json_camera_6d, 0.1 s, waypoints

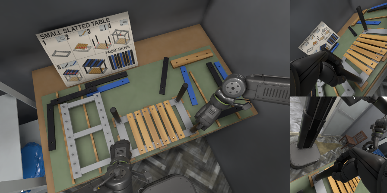R 231 106 662, 0 38 93, -64 71 -29, 18, tips 11 22 104, 20 52 105, 5 52 105, -8 34 53, -17 33 47. L -69 205 615, -2 40 91, 13 91 -40, 18, tips 12 -21 104, 21 -51 106, 5 -51 105, -8 -33 52, -17 -32 47. Base. Camera 847, 2 -38 -92
{"right": {"position": [0.231, 0.106, 0.662], "rotation": [0.764, 0.598, -0.241, -0.645, 0.707, -0.289], "gripper": 0.018, "thumb": [0.011, 0.022, 0.104], "index": [0.020, 0.052, 0.105], "middle": [0.005, 0.052, 0.105], "ring": [-0.008, 0.034, 0.053], "little": [-0.017, 0.033, 0.047]}, "left": {"position": [-0.069, 0.205, 0.615], "rotation": [0.991, -0.114, 0.068, 0.132, 0.907, -0.399], "gripper": 0.018, "thumb": [0.012, -0.021, 0.104], "index": [0.021, -0.051, 0.106], "middle": [0.005, -0.051, 0.105], "ring": [-0.008, -0.033, 0.052], "little": [-0.017, -0.032, 0.047]}, "base": [0.000, 0.000, 0.000]}

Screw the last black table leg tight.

{"right": {"position": [0.231, 0.107, 0.661], "rotation": [0.281, 0.889, -0.361, -0.960, 0.257, -0.115], "gripper": 0.003, "thumb": [0.015, 0.043, 0.098], "index": [0.018, 0.040, 0.101], "middle": [0.005, 0.042, 0.101], "ring": [-0.008, 0.034, 0.051], "little": [-0.017, 0.033, 0.045]}, "left": {"position": [-0.068, 0.206, 0.615], "rotation": [0.899, 0.409, -0.155, -0.437, 0.823, -0.363], "gripper": 0.003, "thumb": [0.014, -0.041, 0.098], "index": [0.018, -0.037, 0.101], "middle": [0.005, -0.041, 0.100], "ring": [-0.008, -0.033, 0.050], "little": [-0.017, -0.032, 0.045]}, "base": [0.000, 0.000, 0.000]}
